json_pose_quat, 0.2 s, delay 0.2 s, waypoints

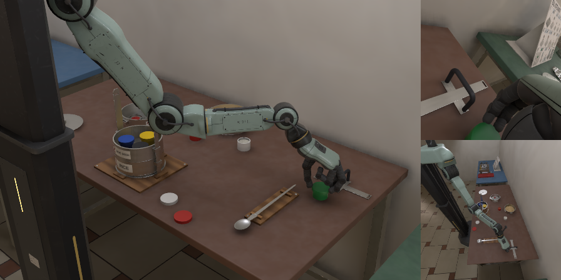R 518 -521 51, 0 1 -100, 40 -92 -1, 47, tips 19 21 148, 31 87 150, 8 88 150, -14 51 67. Base. Camera -752 -1170 999, 66 57 -49, 64 -76 -2
{"arm": {"position": [0.518, -0.521, 0.051], "rotation": [0.004, -0.979, -0.205, 0.001], "gripper": 0.047, "thumb": [0.019, 0.021, 0.148], "index": [0.031, 0.087, 0.150], "middle": [0.008, 0.088, 0.150], "ring": [-0.014, 0.051, 0.067]}, "base": [0.000, 0.000, 0.000]}

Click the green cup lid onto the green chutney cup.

{"arm": {"position": [0.517, -0.520, 0.059], "rotation": [0.003, -0.979, -0.205, 0.001], "gripper": 0.033, "thumb": [0.020, 0.033, 0.147], "index": [0.030, 0.082, 0.149], "middle": [0.008, 0.081, 0.148], "ring": [-0.014, 0.051, 0.068]}}
